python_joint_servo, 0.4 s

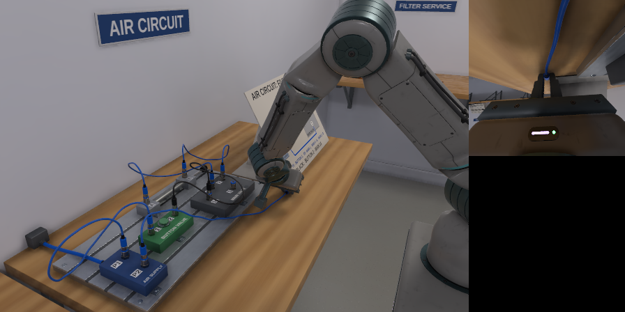R joints -31 40 -34 120 -44 36 -48, 486 -135 16, -1 -71 -71, 100 -1 0, 11. Torso joints 484. Base. Camera 185 715 516, 44 -80 -41, -87 -49 0
arm.servo_j([-0.533, 0.700, -0.586, 2.098, -0.761, 0.635, -0.839])
arm.gripper.move(0.011)
torso.move(0.484)
base.move(0.000, 0.000, 0.000)

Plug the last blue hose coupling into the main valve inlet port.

arm.servo_j([-0.498, 0.609, -0.550, 2.100, -0.707, 0.677, -0.907])
arm.gripper.move(0.000)
